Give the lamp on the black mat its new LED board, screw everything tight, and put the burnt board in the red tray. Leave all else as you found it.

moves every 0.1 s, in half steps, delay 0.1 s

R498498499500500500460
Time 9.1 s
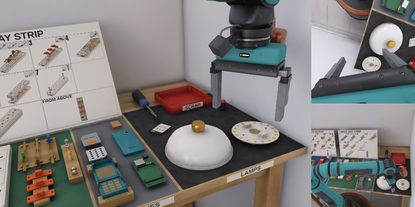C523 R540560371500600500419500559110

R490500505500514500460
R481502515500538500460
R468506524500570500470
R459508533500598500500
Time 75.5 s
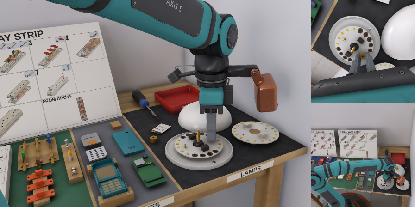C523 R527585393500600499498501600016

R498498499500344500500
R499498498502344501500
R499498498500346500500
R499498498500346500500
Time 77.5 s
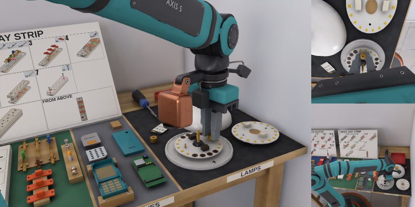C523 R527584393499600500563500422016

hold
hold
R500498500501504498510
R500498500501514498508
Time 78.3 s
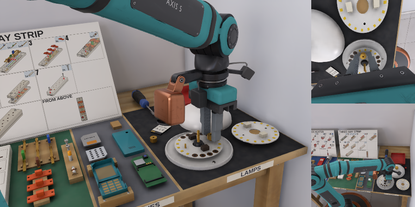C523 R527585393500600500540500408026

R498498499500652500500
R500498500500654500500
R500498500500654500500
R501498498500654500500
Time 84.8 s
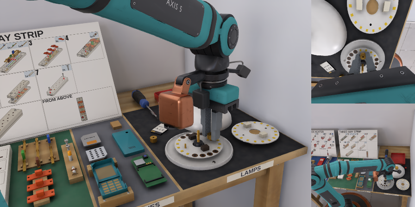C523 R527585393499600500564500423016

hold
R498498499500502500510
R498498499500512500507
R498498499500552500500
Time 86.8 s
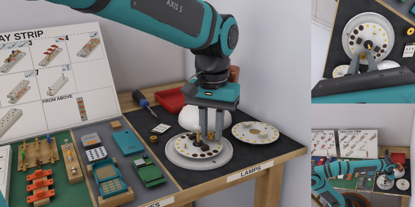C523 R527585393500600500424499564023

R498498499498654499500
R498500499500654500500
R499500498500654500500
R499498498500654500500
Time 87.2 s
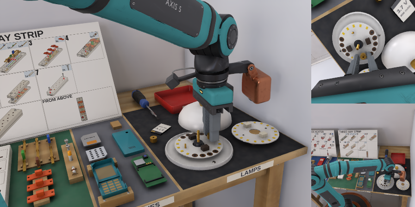C523 R527585393500600500486500599023

R499498498500654500500
R498498499500656500500
R498498499498656499500
R498498499500654500500
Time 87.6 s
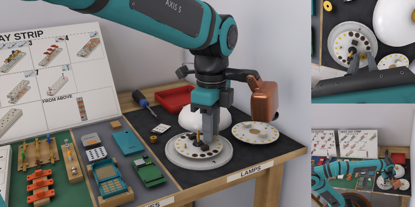C523 R527585392500600500564500577023

R500498500499654502500
R500498500500654500500
R500498500499646502500
R499498498500608500500
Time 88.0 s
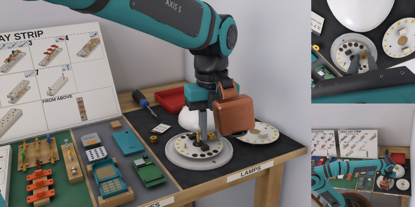C523 R527585393500600500600500504023

R499498498500564500500
hold
R498498499500508500476
hold
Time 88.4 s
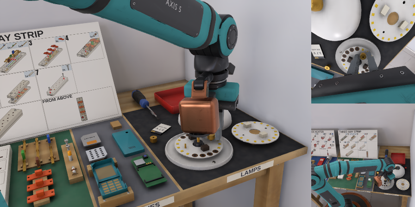C523 R527585392500600500591500459023

hold
hold
R500498500500492500500
R500498500500454500500
R500498500500408500500
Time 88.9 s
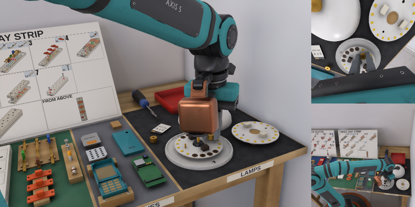C523 R527585393500600499591500459016

R500498500500372500500
R500498500500354500500
R498498499500348500500
R498498499500346500500
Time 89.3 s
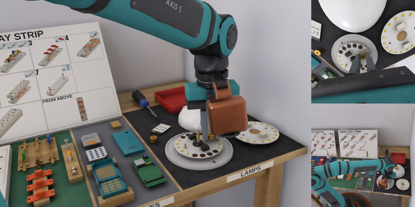C523 R527585392500600499599500513016

R498498499500344500500
R498498499500344500500
R498498499500344500500
R498498499500344500500
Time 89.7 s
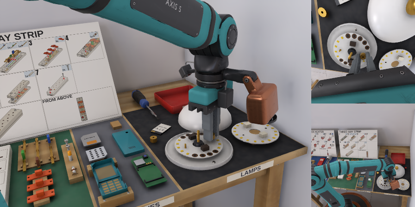C523 R527585393501600500549500587016

R498498499500344500500
R498498499500344500500
R499498498500344500500
R499498498500344500500
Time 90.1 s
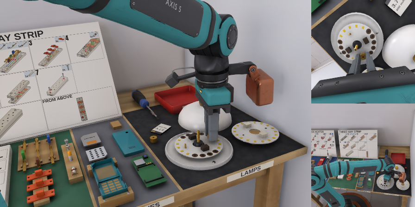C523 R527585393500600500477500597016

R499498498500344500500
R499498498500346500500
R499498498500346500500
R499498498500346500500
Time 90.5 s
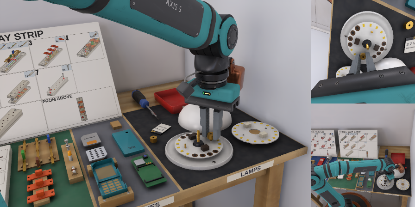C523 R527585393500600501412500548016

R499498498500344500500
R499498498500344500500
R499498498500346500500
R499498498501346498500
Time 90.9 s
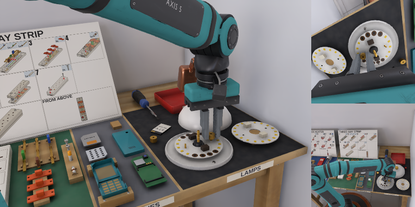C523 R527585393500600500406500467016

R499498498501346498500
R499498498501344498500
R501498498500344500500
R501498498500344500500
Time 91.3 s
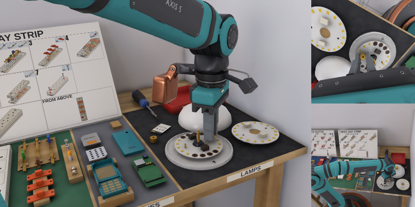C523 R527585393500600500461500408016

R501498498500346500500
R501498498500354500500
R501498498500392500500
R501498498500436500500
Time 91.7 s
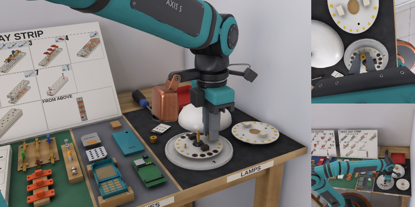C523 R527585393499600500541500409016

hold
hold
hold
hold
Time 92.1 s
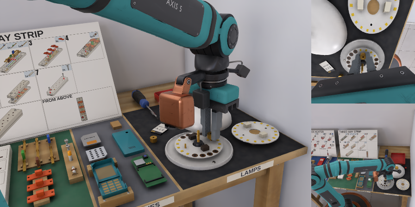C523 R527585393499600500565500424016

R500498500500504500510
R500498500500514500507
R500498500500552500500
R500500500501594498500
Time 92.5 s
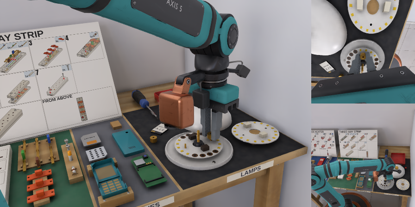C523 R527585393499600499563500422016

R500500500501628498500
R501500498500646500500
R499500498500652500500
R499498498502654501500
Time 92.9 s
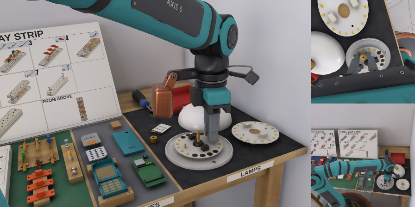C523 R527585393500600500503500400023

R498498499500652500500
R498498499500646500500
R498498499500606500500
R499498498501562498500
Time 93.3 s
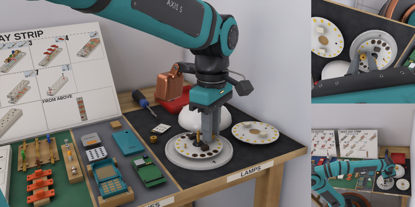C523 R527585393499600500430499429023

hold
R499498498501508498476
hold
hold
